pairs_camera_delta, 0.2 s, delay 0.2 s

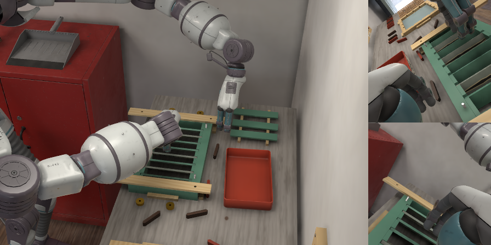R -49 57 1633, 4 60 80, 16 -80 58, 44, tips 21 26 153, 34 90 155, 9 90 155. L 146 -9 1741, 2 68 73, 17 -73 67, 46, tips 22 -25 153, 34 -91 154, 9 -91 154. Base. Camera 1167, -1 -78 -63

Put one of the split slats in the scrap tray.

R: position x=+22 y=-40 z=+66 rotation rx=+8.7 ry=+1.3 rz=-1.1 grip=-1 thumb thumb_x=+0 thumb_y=+0 thumb_z=+0 index index_x=+0 index_y=+0 index_z=+0 middle middle_x=+0 middle_y=+0 middle_z=+0 | L: position x=+84 y=+37 z=-19 rotation rx=+4.8 ry=+1.2 rz=-1.6 grip=+1 thumb thumb_x=+0 thumb_y=+0 thumb_z=+0 index index_x=+0 index_y=-1 index_z=+0 | base forward=+0 left=+0 turn_left=+0.0
